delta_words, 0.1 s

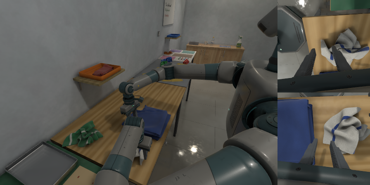R -33 619 694, 15 98 -11, -59 0 -81, 39. L 2 638 496, 9 97 23, -94 0 35, 50. Base. Camera 1479, 0 48 88, 100 1 0

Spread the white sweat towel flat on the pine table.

R left 3 down 34 near 8 ccw 9 L right 2 down 25 away 4 tipaway 1 cw 5 tipright 1 B500500500
